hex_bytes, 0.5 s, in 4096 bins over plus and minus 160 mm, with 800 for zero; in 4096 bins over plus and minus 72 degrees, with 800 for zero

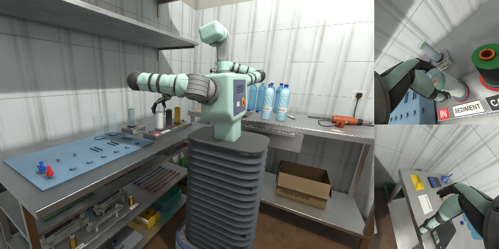R 246 79 1520, 0 100 1, 2 -1 100, 81, tips 13 -10 103, 18 89 104, 3 90 105. L -174 242 1166, 0 100 1, 97 0 -23, 54, tips 13 -7 105, 20 -73 106, 6 -73 106. Base. Camera 393, 1 26 97, 100 -3 0

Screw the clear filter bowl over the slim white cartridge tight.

7FA8008008008008000008008008008008008008008008008018078057FE7FE8CC8DA8166E97C27F18A37E87F48947E4800800800
